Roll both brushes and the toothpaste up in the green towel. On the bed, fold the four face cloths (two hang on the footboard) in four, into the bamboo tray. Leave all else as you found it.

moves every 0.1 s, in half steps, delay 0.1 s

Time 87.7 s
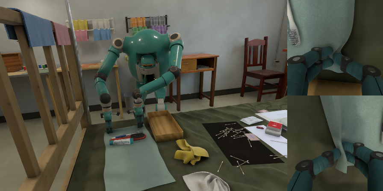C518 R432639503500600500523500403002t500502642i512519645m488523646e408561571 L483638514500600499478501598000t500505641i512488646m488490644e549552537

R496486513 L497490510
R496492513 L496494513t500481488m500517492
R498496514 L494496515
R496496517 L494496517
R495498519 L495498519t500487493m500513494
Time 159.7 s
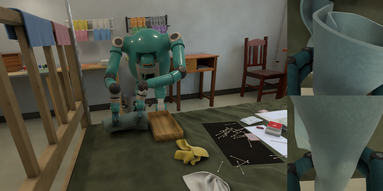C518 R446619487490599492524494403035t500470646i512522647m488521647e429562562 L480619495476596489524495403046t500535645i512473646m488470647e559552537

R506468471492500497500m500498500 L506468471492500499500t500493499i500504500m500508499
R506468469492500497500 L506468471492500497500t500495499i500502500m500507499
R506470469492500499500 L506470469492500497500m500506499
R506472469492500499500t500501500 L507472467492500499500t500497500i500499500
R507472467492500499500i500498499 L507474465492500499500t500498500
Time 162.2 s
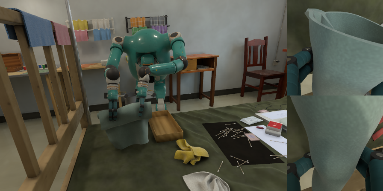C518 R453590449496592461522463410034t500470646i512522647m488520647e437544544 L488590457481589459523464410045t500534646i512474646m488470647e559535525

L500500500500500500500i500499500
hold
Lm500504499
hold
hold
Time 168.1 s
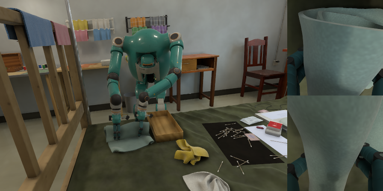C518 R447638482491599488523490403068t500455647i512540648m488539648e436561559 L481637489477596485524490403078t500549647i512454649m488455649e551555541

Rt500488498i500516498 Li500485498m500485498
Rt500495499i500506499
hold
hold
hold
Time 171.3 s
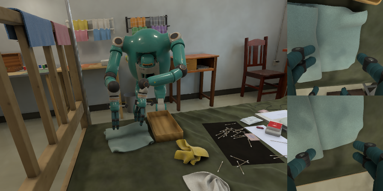C518 R451615471499597475521476405063t500457646i512539647m488537647e432558557 L486615481482595475531481407070t500548646i512460647m488460647e560549535

R512508460489500492500t500505500 L518508469493492497500t500491500i500503500m500504500
R513508462489502492500t500502500i500498500m500497500 L517508467493492497500t500500499m500502500
R515508463489500494500t500511499i500492499m500491499 L516508471493492497500t500494499i500508499m500508499
R511508468491500495500t500503499i500497499m500497499 L513508476495492497500t500497500i500501500m500501500
R509504476493500495500t500501500i500501500m500501500 L511506480495494497500t500491499i500505499m500506499
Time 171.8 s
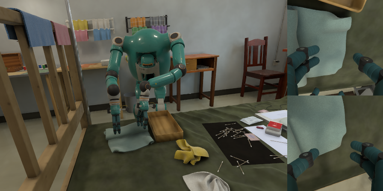C518 R454617461504594467518466408053t500464645i512534647m488534647e436555553 L490617474487594469537475411059t500541645i512466647m488465646e558548534

R506504485495500497500t500497500m500504500 L508504487498496498500t500498500i500497500m500498500
R503502492
R501500496498500500500 L502500498
R500500500
hold
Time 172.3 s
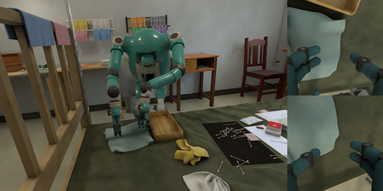C518 R456618457507593463517462409053t500464645i512535647m488535646e438553551 L492618471490594467540473412053t500536645i512466646m488466646e557548534

hold
R500498500
Re496508501 L500498500e503502495
Re494516501 Le507508493
R498500500e494522501 Le509514493
Re492524501 Le509516493
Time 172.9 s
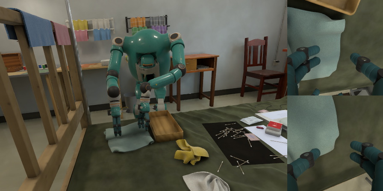C518 R456618457506593463518462409053t500464645i512535647m488535646e437556552 L492618471490594467540473412054t500536645i512465646m488465646e558550533

Re492528499 Le509520491
R500496498e492532499 Le511522490
Re490534497 L500498498e510524488
Re490536497 Le510526488
Re490540497 Le510530486
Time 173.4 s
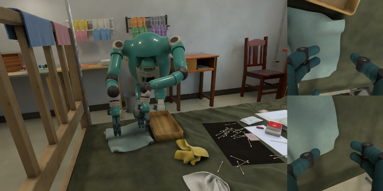C518 R456617457506593463518462409053t500464645i512535647m488535646e435563551 L492618471490594467540473412054t500536645i512465646m488465646e561554531

R500498500500502500500e489540496 Le512530486
Re491540493 Le510530486
Re493538493 Le510530484
Re493540491 Le508532485
Re490540489 Le508532485
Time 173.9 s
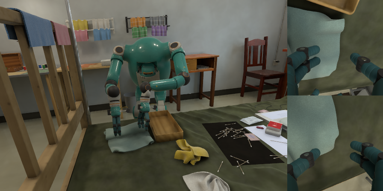C518 R456617457506593463517462409053t500464645i512535647m488535646e432576549 L492618470490594467540473412054t500536645i512465646m488465646e564564526

Re492540489 Le506532483
Re492540487 Le506532483
R500500498e494540487 Le505534481
Re494542485 L500500500e503534481
R500500500e494536487 L498500500e502530484
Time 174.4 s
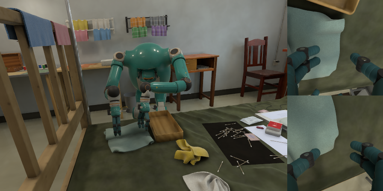C518 R456618457506593463517462409053t500464645i512535647m488535646e430585547 L493618470490594467540473412054t500536645i512465646m488465646e565572522

R500500500e494532487 Le502526486
Re496526488 Le500522488
R500502500e499524490 L500504500e501520490
R500502500e499518492 Le501516492
Re497516494
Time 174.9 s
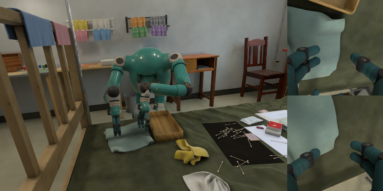C518 R456617457506593463517462409053t500464645i512535647m488535646e429593543 L492618470490594467540473412054t500536645i512465646m488465646e566579518

hold
hold
hold
hold
R502512500504500499500 L500512500504500499500
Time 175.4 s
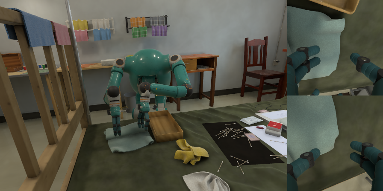C518 R456617457506593463517462409053t500464645i512535647m488535646e429595542 L492618470490594467540473412054t500536645i512465646m488465646e566580517

R502520498510500501500 L500520498510500497500
R503530495519500503500 L499530496518500495500
R503538495523500505500 L499536496523498493500
R505542495525498502500 L501542496525498492500
R506542497525498502500 L501542496523500493500
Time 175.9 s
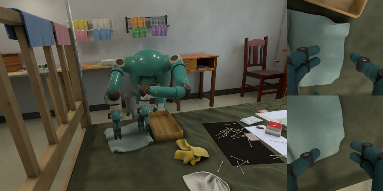C518 R456624457504597474518474405053t500464645i512535647m488535646e432592539 L492624470493597478540482410054t500536645i512465646m488465646e561580517

R504538497523500505500 L501540496521500493500
R504534497521500505500 L499534496521500493500
R504526497514500502500 L500526498516500496500
R502516498510500501500 L500518498510500497500
R500508500
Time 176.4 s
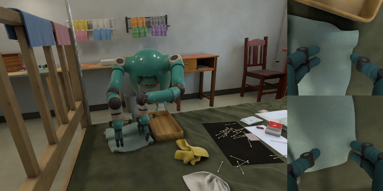C518 R457634456501600495519495402053t500464645i512535647m488535646e439582531 L493634469500600498539499408054t500536645i512465646m488465646e551578517

hold
R500502500
hold
L500502500
R500504500 L500506500
R500510500 L498512498
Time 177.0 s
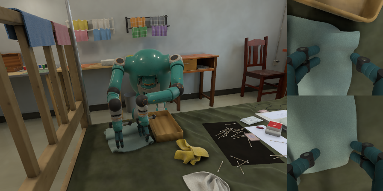C518 R457634456501600496519496402053t500464645i512535647m488535646e440582531 L493634469500600499539499408054t500536645i512465646m488465646e551577517

R500520500 L496518499
R500524498 L496522499
R500524498 L496522499
R502520498 L496520499
R502516500 L496514499
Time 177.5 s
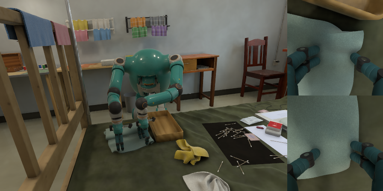C518 R457640456501600496519496402053t500464645i512535647m488535646e441582531 L492640469500600500539499408054t500536645i512465646m488465646e548579518

R500512500 L498512498
R500512500t500500501 Li500500501
Rm500501501 Lm500500501
Rm500502501
Lt500500501
Rt500504500i500496500m500497500 Lt500496501i500504501m500503501
Rt500505500i500495500m500495500 Lt500495500m500504500
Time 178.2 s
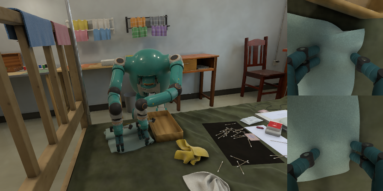C518 R457640456501600496518496402053t500464646i512535647m488534646e441582531 L492640469500600500539500408054t500536645i512465646m488465646e548578518

Lt500495500i500505500m500505500
Rt500501500i500495500m500495500 Lt500494500i500505500m500505500
Ri500495500m500495500 Li500505500
Ri500495500 Lt500494499m500505500
Rt500501500i500495500m500495500 Lt500494499i500505500
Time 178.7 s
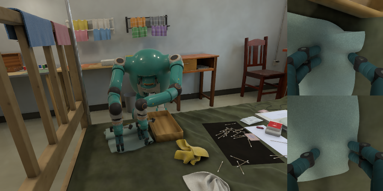C518 R457640456501600496519496402050t500464646i512530647m488531647e441581531 L491640469500600500539500408047t500531646i512467646m488467646e547578518

R500512502502500500500i500495500m500495500 Lt500494500
Rt500501500i500495500m500495500 Lt500495500i500505500m500505500
Ri500494500m500495500 Lt500495500i500500501m500500501
Rt500501500i500494500m500495500 Lt500494500
Ri500494500m500495500
